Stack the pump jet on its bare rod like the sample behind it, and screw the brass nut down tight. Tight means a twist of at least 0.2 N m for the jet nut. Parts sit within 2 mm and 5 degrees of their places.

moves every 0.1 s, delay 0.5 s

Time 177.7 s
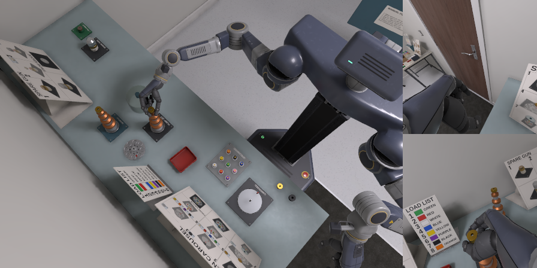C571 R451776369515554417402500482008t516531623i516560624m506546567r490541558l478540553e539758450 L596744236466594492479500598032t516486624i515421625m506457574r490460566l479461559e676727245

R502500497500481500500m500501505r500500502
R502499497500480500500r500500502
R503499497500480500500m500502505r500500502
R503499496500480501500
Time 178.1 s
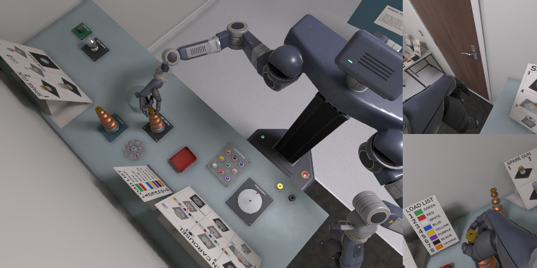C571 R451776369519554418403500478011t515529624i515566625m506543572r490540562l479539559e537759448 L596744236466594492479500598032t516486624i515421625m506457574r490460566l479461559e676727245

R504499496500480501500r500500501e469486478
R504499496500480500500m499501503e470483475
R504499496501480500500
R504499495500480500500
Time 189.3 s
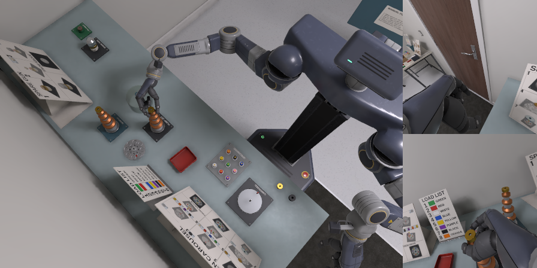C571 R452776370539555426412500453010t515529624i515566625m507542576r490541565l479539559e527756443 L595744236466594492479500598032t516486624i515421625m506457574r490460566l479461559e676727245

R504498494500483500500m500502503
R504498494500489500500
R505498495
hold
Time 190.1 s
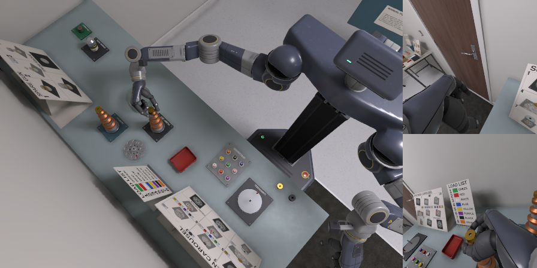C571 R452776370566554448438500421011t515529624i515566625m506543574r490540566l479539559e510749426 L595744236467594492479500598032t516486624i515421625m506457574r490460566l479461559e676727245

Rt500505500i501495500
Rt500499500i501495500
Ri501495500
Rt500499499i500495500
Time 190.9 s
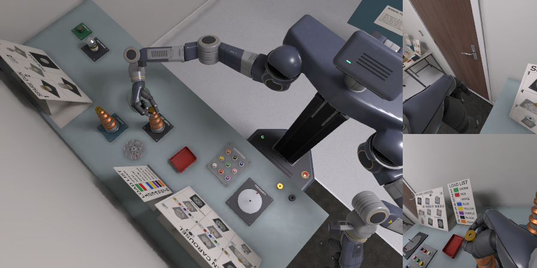C571 R452776370566554449439500421004t515532625i516558625m506544574r490540566l479539559e510749426 L596744236467594492479500598032t516486624i515421625m506457574r490460566l479461559e676727245

Ri508467478m500500497r500500497l501500497
R504497500500504501500i506471481m500500498r500500497
R504497500500510501500t504537480i506472483m500500498r500500497l500500498
R503496501500515501500i506473483r500500497l500500498
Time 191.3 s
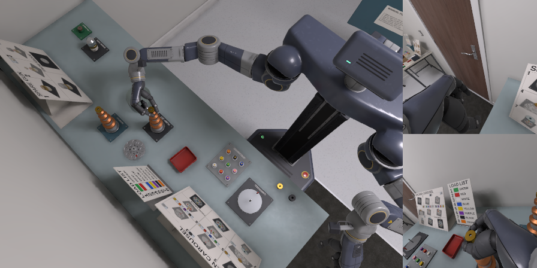C571 R452777370567554449439500421001t516534624i516555625m506544572r490540565l479539559e510749426 L596744236467594492479500598032t516486624i515421625m506457574r490460566l479461559e676727245

R502496501500517501500e524509526
R502497501500517501500m501498500r500501497l500501498e523508523
R502497501500517500500
R502497502500517500500
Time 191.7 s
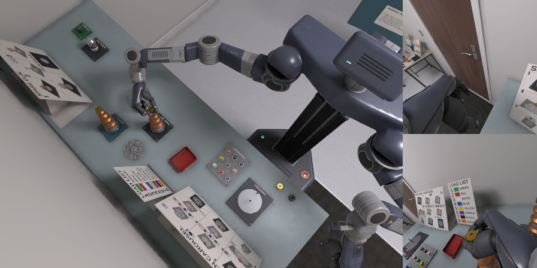C571 R453777369565554446436500423000t517537623i518549622m506547567r490540561l479539556e513751430 L596744235466594492479500598032t516486624i515421625m506457574r490460566l479461559e676727245

R502497502500517501500m500498500r499501498l500501498
R502497502500518501500e524505516
R502497502499518501500
R501497502499518501500r500502499l500501499
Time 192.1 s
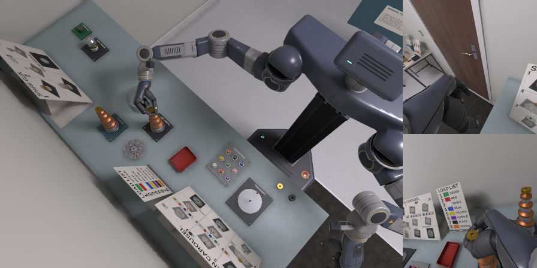C571 R453777369550555433420501440000t516539622i518549622m506548565r490541558l479540553e524756440 L596744236466594492479500598032t516486624i515421625m506457574r490460566l479461559e676727245

R501497502500518501500
R502497503500514501500e515495511
hold
R502497503t506535480
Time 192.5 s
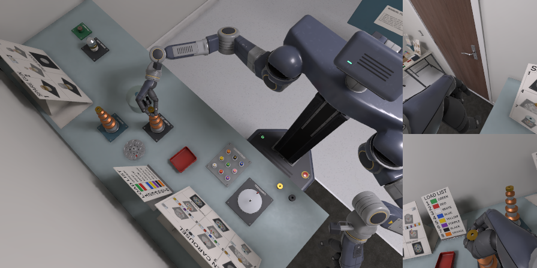C571 R452777368532555423408501462000t515539622i518550622m506548564r490542556l478541551e533758446 L596744235466594492479500598032t516486624i515421625m506457574r490460566l479461559e676727245

hold
R502497503
Rt502519492i502485493m500499500
Rt499500500i500499500m500500501
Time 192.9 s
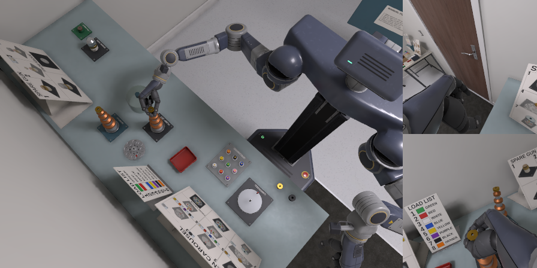C571 R451777368516555418402500480000t516539622i518550622m506548564r490543556l478542551e539758450 L596744235466594493479500598032t516486624i515421625m506457574r490460566l479461559e676727245

R502496504t500499500i500501500
Rt500497500i499501500
R501496504t500497500i499501499
R500497504t500491500i499507500m500498502r500499502l500499501
R500493505500501500500t499483501i498520501m500499503r500496504l501498505
R500484506t499484502i498524501m500497504r500499505l500499504
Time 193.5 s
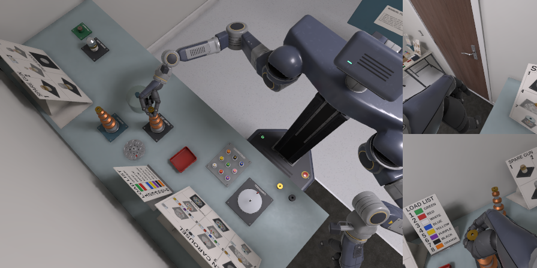C571 R451777368516555418402500481000t516537623i518552623m506549564r490543556l478542551e539758450 L596744235466594492479500598032t516486624i515421625m506457574r490460566l479461559e676727245

R494477504t499489501m500496506r500499503l501498504
R482475500502500501500i499505500m500497506r500501505l501499504
R470477494505500501500t500498500l501499504e469474490
R460481489506500501500e461471482
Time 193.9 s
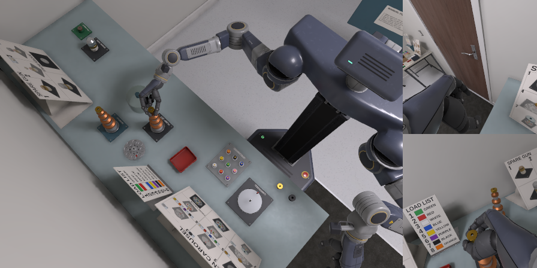C571 R451776369515555418402500482007t516531623i517559624m506547566r490543557l478541551e540757450 L596744235466594492479500598032t516486624i515421625m506457574r490460566l479461559e676727245

R458484487506500501500m500500501r500500502
R464486489505501501500l500500501
R477490493504501501500
R491494498r500499501
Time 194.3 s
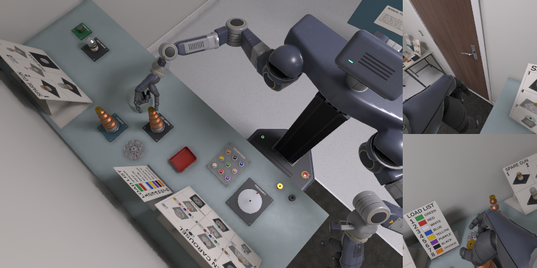C571 R445766370514557419402500482028t515518624i515579625m506543573r490541562l479539557e532749449 L596744236466594492479500598032t516486624i515421625m506457574r490460566l479461559e676727245

hold
hold
hold
hold
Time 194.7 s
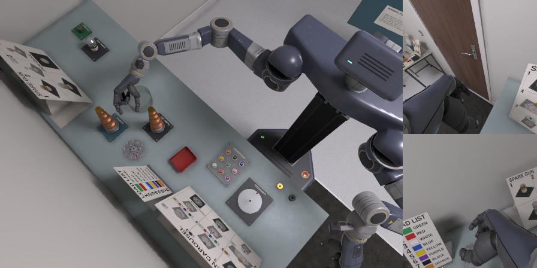C571 R428760365514563424402500482028t515517624i515577625m506543574r490541565l479539559e517740439 L596744235466594493479500598032t516486624i515421625m506457574r490460566l479461559e676727245

hold
hold
hold
hold
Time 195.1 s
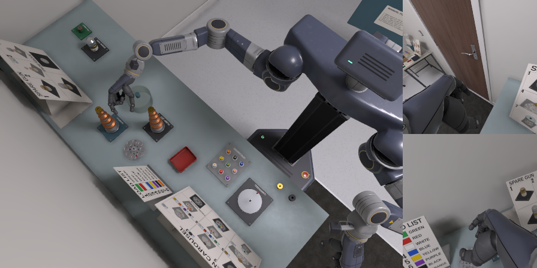C571 R427759365513564425402500483028t515517624i515577625m506543574r490540566l479539559e517740439 L596744236466594492479500598032t516486624i515421625m506457574r490460566l479461559e676727245

hold
hold
hold
hold
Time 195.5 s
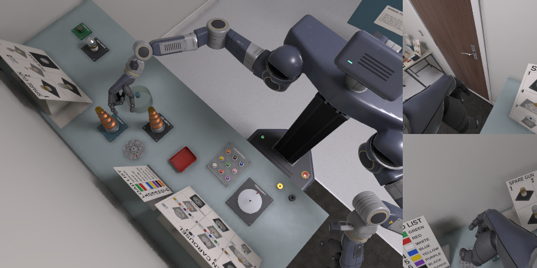C571 R427760365513564425402500483028t515517624i515577625m506543574r490540566l479539559e517740439 L596744235466594492479500598032t516486624i515421625m506457574r490460566l479461559e676727245

hold
hold
hold
hold
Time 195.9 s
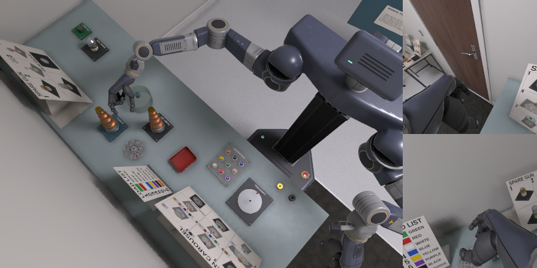C571 R427760365513564425402500483028t515517624i515577625m506543574r490540566l479539559e517740439 L596744236466594492479500598032t516486624i515421625m506457574r490460566l479461559e676727245

hold
hold
hold
hold
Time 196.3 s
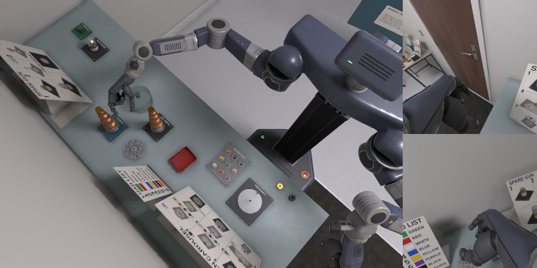C571 R427760365513564425402500483028t515517624i515577625m506543574r490540566l479539559e517740439 L596744235466594492479500598032t516486624i515421625m506457574r490460566l479461559e676727245

done
